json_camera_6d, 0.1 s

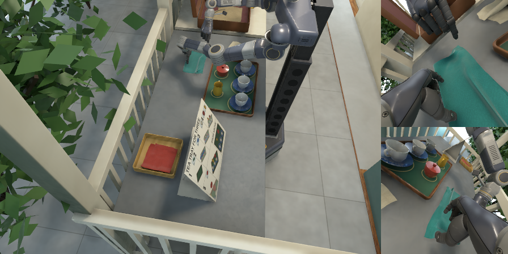R 127 -611 1867, 0 57 82, -21 80 -56, 33, tips 15 14 124, 15 80 125, 6 43 74, -9 40 66, -22 39 60. L -11 -492 1873, 0 58 82, -19 80 -57, 56, tips 15 2 124, 15 -96 125, 7 -43 74, -10 -40 66, -22 -39 59. Base. Camera 1270, 0 -57 -82
{"right": {"position": [0.127, -0.611, 1.867], "rotation": [0.977, 0.175, -0.124, -0.215, 0.801, -0.558], "gripper": 0.033, "thumb": [0.015, 0.014, 0.124], "index": [0.015, 0.080, 0.125], "middle": [0.006, 0.043, 0.074], "ring": [-0.009, 0.040, 0.066], "little": [-0.022, 0.039, 0.060]}, "left": {"position": [-0.011, -0.492, 1.873], "rotation": [0.981, 0.159, -0.107, -0.192, 0.801, -0.568], "gripper": 0.056, "thumb": [0.015, 0.002, 0.124], "index": [0.015, -0.096, 0.125], "middle": [0.007, -0.043, 0.074], "ring": [-0.010, -0.040, 0.066], "little": [-0.022, -0.039, 0.059]}, "base": [0.000, 0.000, 0.000]}

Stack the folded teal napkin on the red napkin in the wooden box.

{"right": {"position": [0.127, -0.611, 1.867], "rotation": [0.977, 0.175, -0.124, -0.215, 0.801, -0.558], "gripper": 0.033, "thumb": [0.015, 0.014, 0.124], "index": [0.015, 0.080, 0.125], "middle": [0.006, 0.043, 0.074], "ring": [-0.010, 0.040, 0.066], "little": [-0.021, 0.039, 0.059]}, "left": {"position": [-0.011, -0.492, 1.874], "rotation": [0.981, 0.159, -0.107, -0.192, 0.801, -0.568], "gripper": 0.056, "thumb": [0.015, 0.002, 0.124], "index": [0.015, -0.095, 0.125], "middle": [0.007, -0.043, 0.074], "ring": [-0.010, -0.040, 0.066], "little": [-0.021, -0.039, 0.058]}, "base": [0.000, 0.000, 0.000]}
